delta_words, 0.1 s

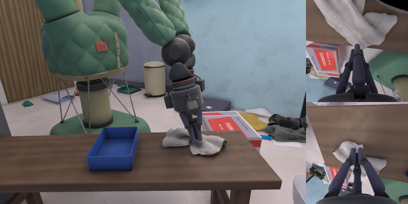R 110 283 484, 21 97 -15, -84 10 -53, 8. L 108 282 615, 6 99 -10, -85 0 -52, 8. Camera 674, -2 33 94, 100 5 0

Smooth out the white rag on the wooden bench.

R right 1 down 25 away 5 tipnear 2 tipright 3 open 6 L left 1 down 26 near 2 tipnear 3 tipright 2 open 6
